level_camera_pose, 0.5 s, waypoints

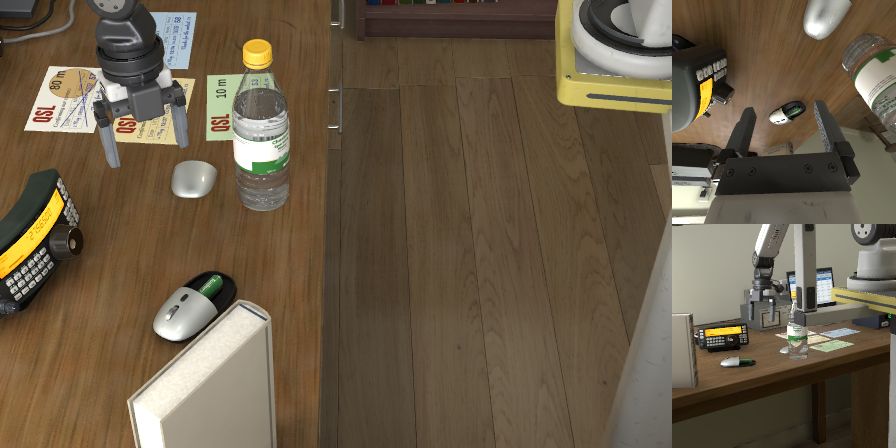R -198 783 948, 6 99 -12, 90 0 44, 68. Camera 907, 1 69 73, 100 -1 0
R450696487506599488590500544068

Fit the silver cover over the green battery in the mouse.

R458716510499598480600500497068
